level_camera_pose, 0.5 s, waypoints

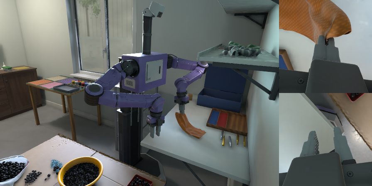R 102 559 864, 0 100 -1, -87 0 -50, 30. L 324 540 1133, 11 99 -11, -70 16 70, 4. Base. Camera 651, 1 33 94, 100 -2 0
R525640466500600499413500450030 L581635533511599489430516570004 B500500500

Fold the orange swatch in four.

L586615528508599491433512573005
